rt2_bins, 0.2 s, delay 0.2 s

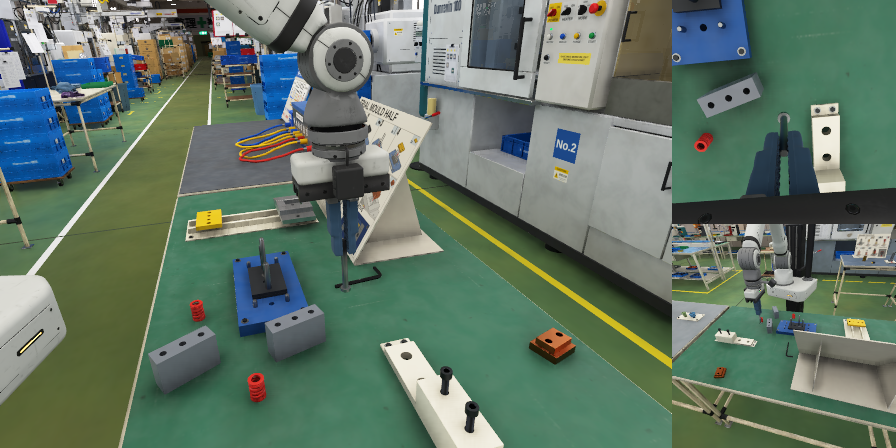R 587 169 163, 1 0 -100, 96 28 1, 6. Base. Camera 598 -315 405, -4 91 -40, 100 2 -4

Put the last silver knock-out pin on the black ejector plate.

0 100 155 133 128 128 128 254 128 128 128
